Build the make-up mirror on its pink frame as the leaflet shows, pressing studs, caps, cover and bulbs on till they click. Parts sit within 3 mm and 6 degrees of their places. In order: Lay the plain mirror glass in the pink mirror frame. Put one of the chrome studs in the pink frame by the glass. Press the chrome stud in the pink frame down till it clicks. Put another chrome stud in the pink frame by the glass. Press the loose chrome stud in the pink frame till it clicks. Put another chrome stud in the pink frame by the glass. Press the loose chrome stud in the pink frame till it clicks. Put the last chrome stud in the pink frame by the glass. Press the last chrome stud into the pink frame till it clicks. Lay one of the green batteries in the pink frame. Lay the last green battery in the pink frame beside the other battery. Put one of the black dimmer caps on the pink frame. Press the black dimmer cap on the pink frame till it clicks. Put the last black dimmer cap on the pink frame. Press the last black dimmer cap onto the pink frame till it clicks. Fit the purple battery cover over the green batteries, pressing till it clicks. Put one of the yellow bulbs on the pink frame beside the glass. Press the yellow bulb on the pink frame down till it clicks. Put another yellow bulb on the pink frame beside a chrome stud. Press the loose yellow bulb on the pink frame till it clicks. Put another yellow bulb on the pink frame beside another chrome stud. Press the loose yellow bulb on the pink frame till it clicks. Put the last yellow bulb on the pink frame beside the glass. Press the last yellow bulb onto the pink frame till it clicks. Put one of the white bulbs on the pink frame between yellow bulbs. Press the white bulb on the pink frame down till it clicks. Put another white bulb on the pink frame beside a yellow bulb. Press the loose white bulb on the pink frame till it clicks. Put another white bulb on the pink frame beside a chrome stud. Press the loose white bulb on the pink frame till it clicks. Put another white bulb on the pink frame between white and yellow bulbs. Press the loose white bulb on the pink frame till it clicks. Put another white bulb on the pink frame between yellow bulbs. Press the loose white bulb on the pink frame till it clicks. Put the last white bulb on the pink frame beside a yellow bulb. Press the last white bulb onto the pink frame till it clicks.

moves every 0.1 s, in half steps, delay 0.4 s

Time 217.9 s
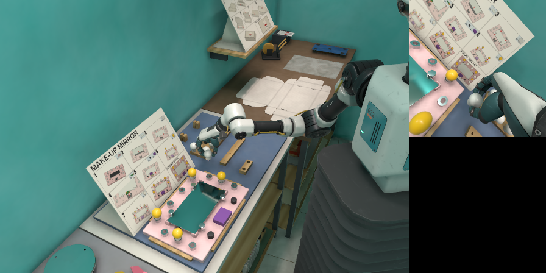C537 R498726523500600500404500527029t515525625i523569625m506569625r490542556l478542551e601688520

R502504486
R501502496
hold
hold
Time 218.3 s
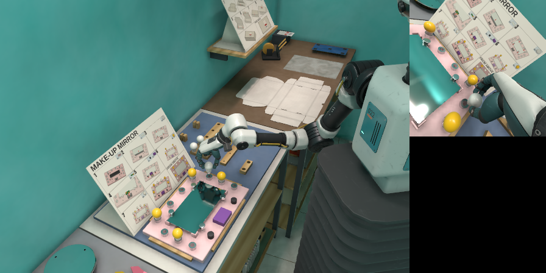C537 R498730510500600500402500518029t515525625i523569625m506569625r490542556l478542551e602695507

hold
R501498496
R501500496
R501504496
R500506498t499515496r500501500
R500508498
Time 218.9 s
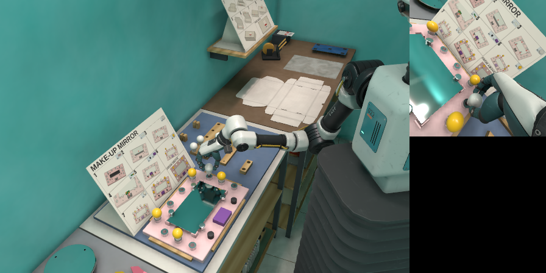C537 R499730509500600500402500518029t515525625i523569625m506569625r490542556l478542551e602695506

R500508498
R500508498
R500508498
R502506498
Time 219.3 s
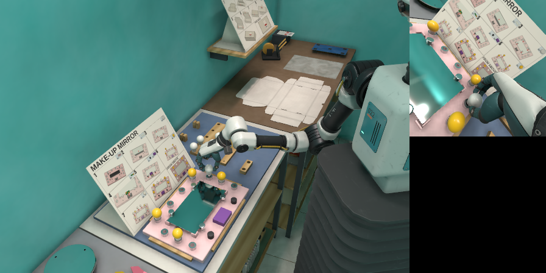C537 R499732509500600500402500518029t515525624i523569625m506569625r490543556l478542551e602696505

hold
R500498498
Rt502514496m500492497
hold
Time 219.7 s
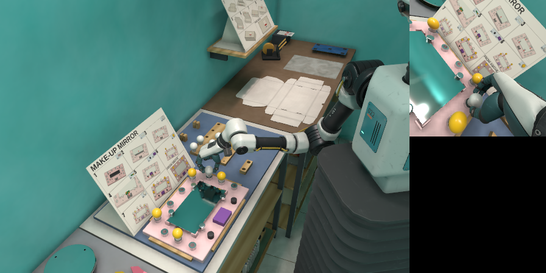C537 R498734509500600500402500518029t514525624i523569625m506569626r490543556l478542551e602696504

hold
hold
hold
R500498498
